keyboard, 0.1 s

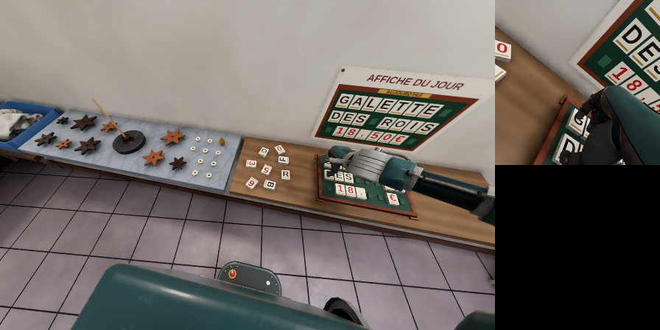R 309 524 353, 1 100 9, 17 -9 98, 32, tips 15 14 124, 15 79 125, 7 44 74, -10 40 66, -22 39 60. Base. Camera 1464, 0 82 57, 100 0 0

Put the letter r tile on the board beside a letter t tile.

> a26 s1 k1 q1 x1
